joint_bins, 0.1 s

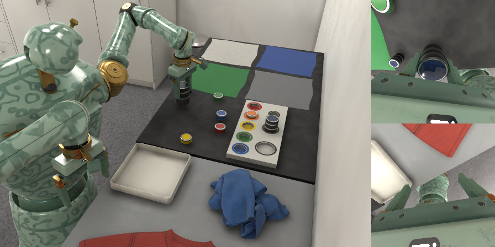R joints 142 35 -87 119 -100 117 -133, 451 -112 913, 0 0 -100, 0 -100 0, 110. L joints 80 129 -47 136 147 -103 47, 315 453 851, 0 0 -100, 0 -100 0, 56. Torso joints 82. Base. Camera 994 -426 1553, -48 63 -61, 80 60 0

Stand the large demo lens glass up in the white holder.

127 128 127 128 128 127 128 255 115 116 142 120 129 125 137 122 129 128 128 128
